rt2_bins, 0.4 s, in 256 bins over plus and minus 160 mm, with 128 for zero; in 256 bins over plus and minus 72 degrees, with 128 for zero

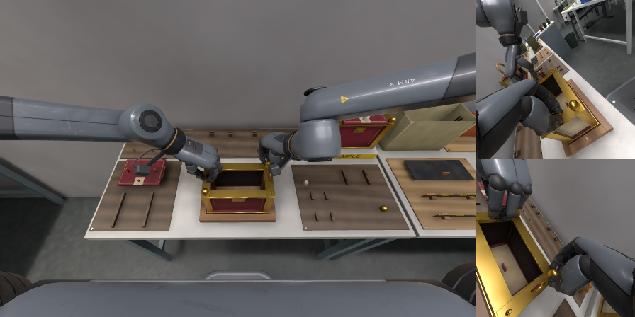R 438 -91 928, -2 0 -100, 90 44 -2, 11, tips 16 34 123, 25 62 124, 6 60 124, -13 41 63. L 393 87 927, 1 0 -100, 0 100 0, 0, tips 16 -37 123, 24 -52 124, 6 -53 124, -14 -43 56. Base. Head 0 55. Camera 120 0 1405, 57 0 -82, 0 -100 0

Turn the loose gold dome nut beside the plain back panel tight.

0 129 128 128 129 127 53 255 127 123 130 128 130 129 128 129 129 128 128 126 128 128 128 128 128 128 255 128 128 128 128 128 128 128 128 128 128 128 128 128 128 128 128 128
